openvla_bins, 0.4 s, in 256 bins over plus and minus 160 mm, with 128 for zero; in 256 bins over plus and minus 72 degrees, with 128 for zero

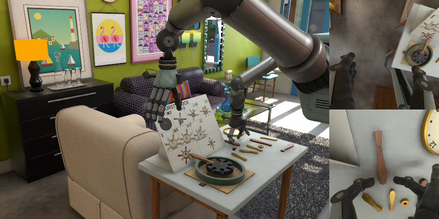R 387 168 1573, 4 95 32, 69 -26 68, 38, tips 0 -29 129, 23 102 129, 0 27 130, -23 101 131. L 9 6 977, -1 96 29, 56 -23 79, 126, tips 0 76 145, 23 -74 147, 0 -74 147, -23 -74 147. Base. Camera 640, 1 -96 -29

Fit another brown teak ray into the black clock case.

123 144 134 129 128 129 76 128 128 128 128 128 128 128 128 128 128 128 128 128 128 128 128 128 128 255 128 128 128 128 128 128 128 128 128 128 128 128 128 128 128
